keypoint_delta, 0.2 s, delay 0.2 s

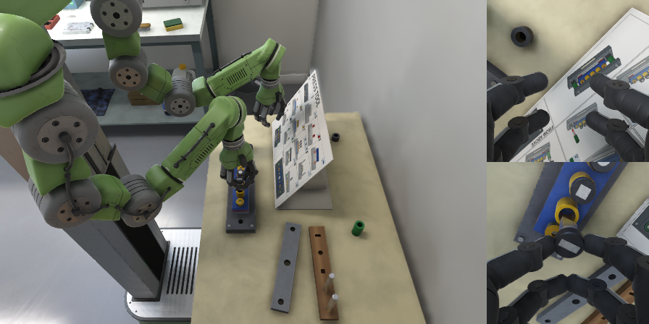R -45 776 561, 9 98 -15, 87 0 49, 18, tips 18 -16 147, 18 19 147, -18 4 143, -18 -6 143. L 53 778 844, 0 100 0, 76 0 65, 33, tips 19 25 147, 18 -24 146, -18 -24 147, -18 24 146. Base. Camera 927, -4 77 64, 100 5 0

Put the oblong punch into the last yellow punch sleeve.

R498509496513501515487501502t500523489i500466484m500482490r500519489 L500500500496500497503500503i500500500m500500499r500500500 B500500500
